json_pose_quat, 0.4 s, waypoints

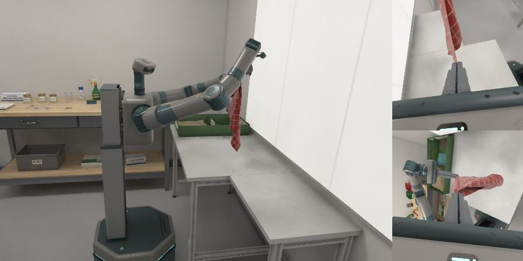R 624 -160 1332, 3 66 -75, -4 -75 -66, 2. L 647 48 1109, -7 -73 -69, -100 9 0, 2. Base. Camera 43 -1658 1536, 21 93 -31, 98 -21 4
{"right": {"position": [0.624, -0.160, 1.332], "rotation": [0.353, -0.935, 0.024, -0.006], "gripper": 0.002}, "left": {"position": [0.647, 0.048, 1.109], "rotation": [0.293, 0.618, -0.679, 0.267], "gripper": 0.002}, "base": [0.000, 0.000, 0.000]}

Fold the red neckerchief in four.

{"right": {"position": [0.625, -0.164, 1.310], "rotation": [0.281, -0.951, -0.121, -0.049], "gripper": 0.000}, "left": {"position": [0.643, 0.082, 1.130], "rotation": [0.232, 0.661, -0.678, 0.221], "gripper": 0.000}}
